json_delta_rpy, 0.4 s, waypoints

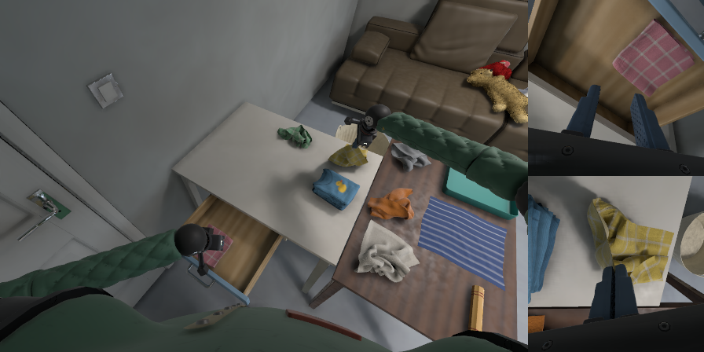R 910 -332 924, 24 6 -97, 97 -9 23, 2. L 417 212 869, 31 -10 -95, 1 99 -10, 36. Base. Head 6 53. Camera 136 7 1688, 59 6 -81, 10 -100 0

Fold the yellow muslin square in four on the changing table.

{"right": {"position": {"x": 5.2, "y": 5.1, "z": 82.9}, "rotation": {"roll": 1.9, "pitch": -4.3, "yaw": -0.1}, "grip": 0.00}, "left": {"position": {"x": 25.5, "y": 9.4, "z": 17.0}, "rotation": {"roll": -9.7, "pitch": 1.5, "yaw": 10.5}}, "base": {"forward": -0.2, "left": 0.1, "turn_left": 0.0}}
